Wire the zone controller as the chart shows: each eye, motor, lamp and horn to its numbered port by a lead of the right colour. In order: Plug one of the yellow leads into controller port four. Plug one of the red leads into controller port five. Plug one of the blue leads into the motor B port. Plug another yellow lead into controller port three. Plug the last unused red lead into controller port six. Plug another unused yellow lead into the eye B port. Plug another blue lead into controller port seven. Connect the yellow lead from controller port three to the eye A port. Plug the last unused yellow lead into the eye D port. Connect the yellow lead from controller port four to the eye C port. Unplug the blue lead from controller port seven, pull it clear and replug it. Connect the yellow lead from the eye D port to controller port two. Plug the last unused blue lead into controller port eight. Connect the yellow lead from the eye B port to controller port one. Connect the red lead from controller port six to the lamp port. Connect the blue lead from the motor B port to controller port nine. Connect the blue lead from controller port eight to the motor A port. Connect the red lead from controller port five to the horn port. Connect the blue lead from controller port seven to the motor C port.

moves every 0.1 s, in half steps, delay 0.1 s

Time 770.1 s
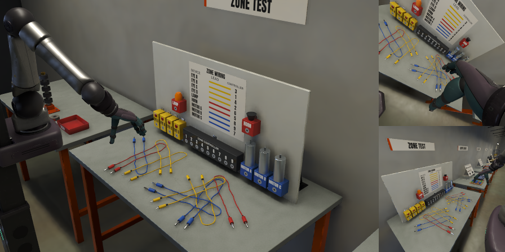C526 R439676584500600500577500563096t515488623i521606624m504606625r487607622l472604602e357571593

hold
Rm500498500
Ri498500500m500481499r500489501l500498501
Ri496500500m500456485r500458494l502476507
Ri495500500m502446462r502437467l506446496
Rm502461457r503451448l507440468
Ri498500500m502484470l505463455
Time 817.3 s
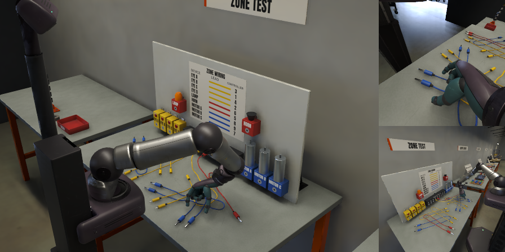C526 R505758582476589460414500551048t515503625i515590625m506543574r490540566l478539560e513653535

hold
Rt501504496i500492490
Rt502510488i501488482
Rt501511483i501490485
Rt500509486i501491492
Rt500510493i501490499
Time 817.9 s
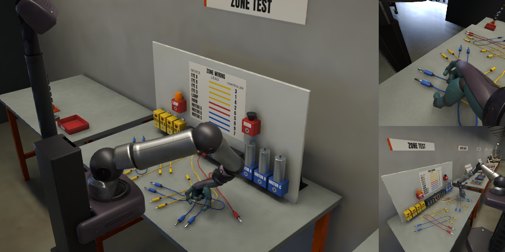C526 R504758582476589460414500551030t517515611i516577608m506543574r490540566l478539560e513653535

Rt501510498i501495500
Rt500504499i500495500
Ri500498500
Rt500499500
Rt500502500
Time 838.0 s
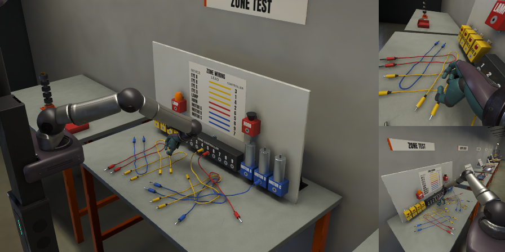C526 R468749677456588483463499593011t517528606i518566608m506543574r490540566l479539560e440657623

R483506493499420499500
R483506493500420500500
R483508493500420500500
R483508493500420500500
R481508491499420499500
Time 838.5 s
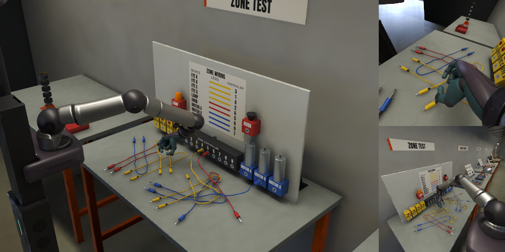C526 R465751674473589462418500557011t517528606i518566608m506543574r490540566l479539560e440663638

R481508491499422499500
R481510491499422499500
R481512491499424501500
R482524490499434501500
R482534490500448500500
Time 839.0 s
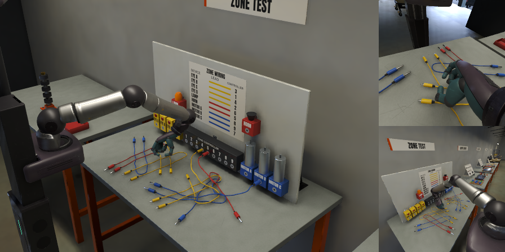C526 R462754672497588453400500506011t517528606i518566608m506543574r490540566l479539560e437662648

R487528491500468500500
R493516493
hold
hold
hold
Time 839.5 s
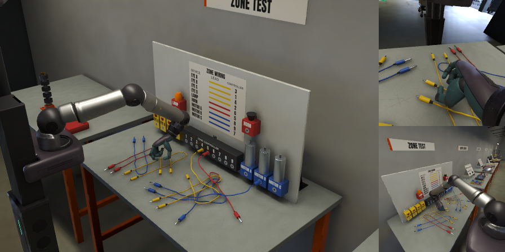C526 R461758671504588453400500492011t517528606i518566608m506543574r490540566l479539560e437662651

hold
R518508489
R538520478
R555532468
R558538468
R545542473
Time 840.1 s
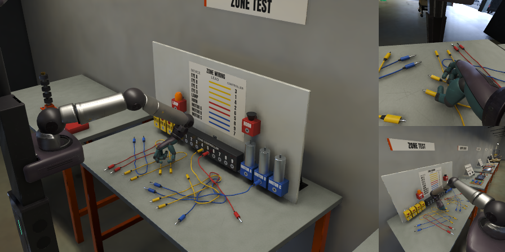C526 R469762667503588453400500492011t517528606i518566608m506543574r490540566l479539560e438670651

R533542481500500497500
R518538489
R508532494
hold
R499510499500500500500
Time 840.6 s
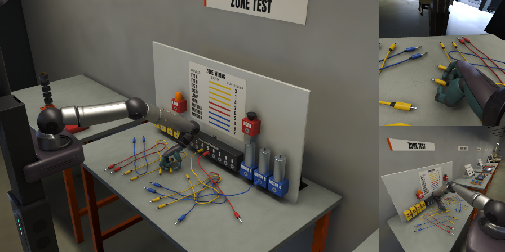C526 R473770665504588453400500492011t517528606i518566608m506543574r490540566l479539560e438679652

hold
Rt500505500i500495500
hold
Ri500495500
Ri501495500
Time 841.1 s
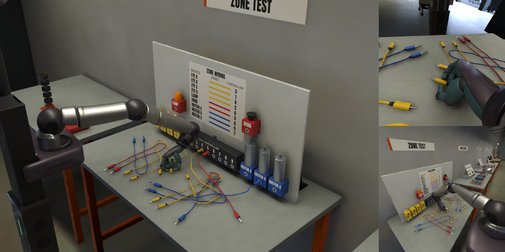C526 R474770665504588453400500493005t517533607i518561608m506543574r490540566l479539560e438680652

Ri501495500
Rt501502500i501495500
R499500499t501500499i500498499
Rt501504497i501496497m500500498r500500498l500500498
Rt501508495i502492494m500500497r500500497l501500497
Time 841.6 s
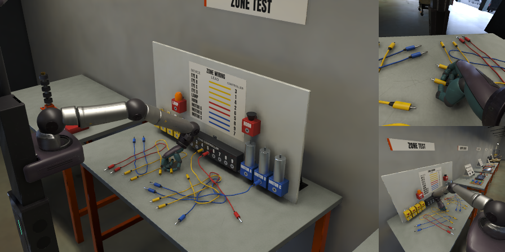C526 R474770665504588453400500493002t518533606i519557608m506543574r490540566l479539559e438680652

Rt501509496m500500497r500500497
Rt501509496i501491495m500500497r500500497l501501497
Rm500500497r500500497
Rt501509496i501491496m500500497r500500497l500500498
R499500499m500500497r500500497l500500498
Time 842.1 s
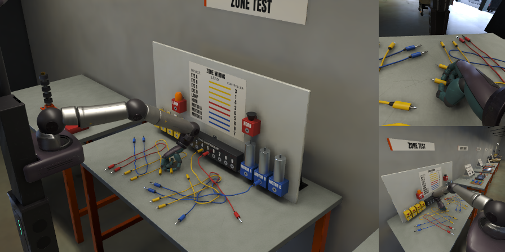C526 R474770665504588453400500493001t518535606i519557607m506544568r490540561l479540555e438680652

hold
Rm500500497r500501497l500501498
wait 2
Rm500501498r500501499l500501499
hold
R497500497
Rm500501499r499501499
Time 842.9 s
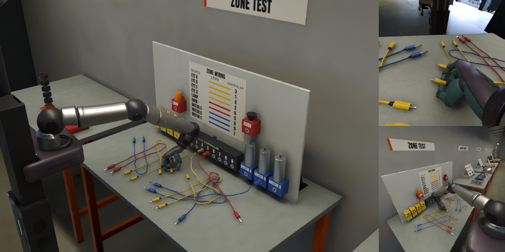C526 R474770665504588453400500493001t518535606i520557608m506545563r490542557l478542551e438680652

hold
hold
R499480499500502500500t502515492i502486491m500500501r500501500
R500460500500508500500t503521487i503480486
R504448501500530500500
R507450504500552503500t504522487i505479486
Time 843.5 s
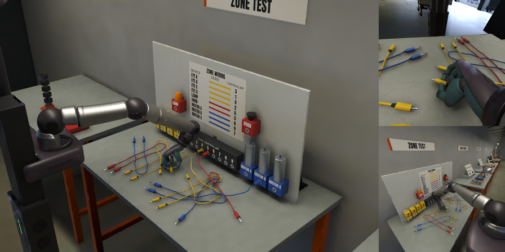C526 R474766665501588453400500498001t518535606i519556608m506545563r490543556l478542551e438677651

R510458504500568503500m500500499
R511464502502574504500t503522486
R513466503502576504500
R512468505502578504500
R513470506502578504500
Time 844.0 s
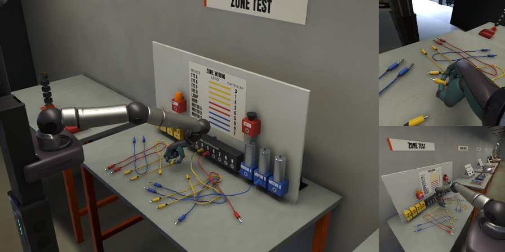C526 R475758667476588459412498548001t518535606i519556608m506545562r490543556l478542551e441681642

R513472506502578504500
R515474508502578504500
R513476509503578503500
R513476509503578503500
R513476509504578501500
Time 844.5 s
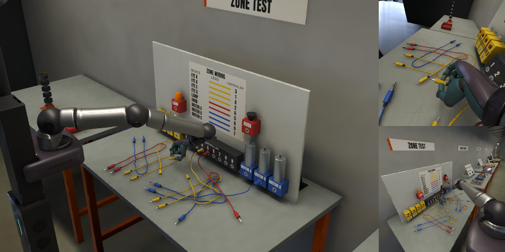C526 R478753669456588480451495587001t518535606i519556608m506545562r490543556l478542551e443674627

R513476509504578501500
R513478509503578500500
R510480509503578500500
R510482509503578500500e475438414
R509482511504578498500
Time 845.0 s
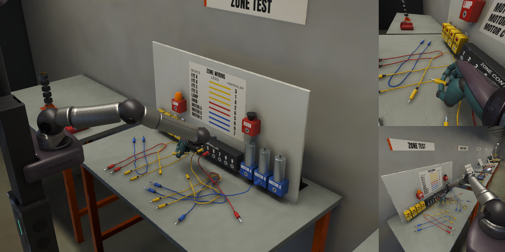C526 R481749672452587508505493600001t518535606i519556608m506545562r490543556l478542551e440661609

R509484511504578498500
R511484512504576498500
R509488514504576498500
R509488514503578497500
R508490515503578497500
